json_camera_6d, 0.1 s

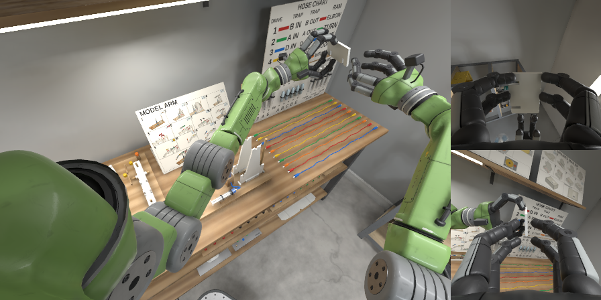R 354 -225 529, -31 -73 61, 89 -45 -10, 18, tips 18 -17 147, 18 17 146, -18 16 147, -18 -17 147. L 319 -308 606, 89 -45 -9, -34 -51 -79, 37, tips 18 30 133, 18 -23 128, -18 -33 132, -18 30 132. Base. Head 29 49. Camera 773, 0 -66 -75
{"right": {"position": [0.354, -0.225, 0.529], "rotation": [-0.348, -0.508, -0.788, 0.885, -0.454, -0.099], "gripper": 0.018, "thumb": [0.018, -0.017, 0.147], "index": [0.018, 0.017, 0.146], "middle": [-0.018, 0.016, 0.147], "ring": [-0.018, -0.017, 0.147]}, "left": {"position": [0.319, -0.308, 0.606], "rotation": [-0.310, -0.734, 0.605, -0.343, -0.507, -0.791], "gripper": 0.037, "thumb": [0.018, 0.030, 0.133], "index": [0.018, -0.023, 0.128], "middle": [-0.018, -0.033, 0.132], "ring": [-0.018, 0.030, 0.132]}, "base": [0.000, 0.000, 0.000], "head": [0.501, 0.848]}

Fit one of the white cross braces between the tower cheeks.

{"right": {"position": [0.353, -0.230, 0.533], "rotation": [-0.344, -0.513, -0.787, 0.887, -0.452, -0.094], "gripper": 0.018, "thumb": [0.018, -0.017, 0.146], "index": [0.018, 0.017, 0.147], "middle": [-0.018, 0.017, 0.147], "ring": [-0.018, -0.017, 0.147]}, "left": {"position": [0.319, -0.308, 0.606], "rotation": [-0.310, -0.734, 0.605, -0.342, -0.507, -0.791], "gripper": 0.034, "thumb": [0.018, 0.027, 0.132], "index": [0.018, -0.023, 0.129], "middle": [-0.018, -0.022, 0.128], "ring": [-0.018, 0.024, 0.131]}, "base": [0.000, 0.000, 0.000], "head": [0.503, 0.848]}
